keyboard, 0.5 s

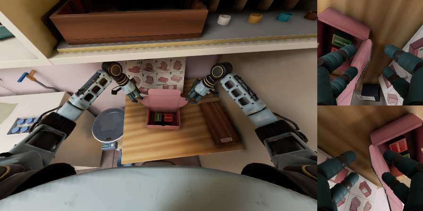R 195 515 375, -34 94 3, -44 -13 -89, 36, tips 18 -27 131, 19 26 131, -19 25 131, -19 -25 131. L -128 515 384, 34 94 1, -38 13 91, 36, tips 19 27 131, 19 -26 131, -19 -26 131, -19 26 131. Base. Head 0 58. Camera 1556, 0 85 53, 100 0 0

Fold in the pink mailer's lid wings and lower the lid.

R> a31 r1 s10 k6 e16 z2 L> d31 s11 k6 q16 z2
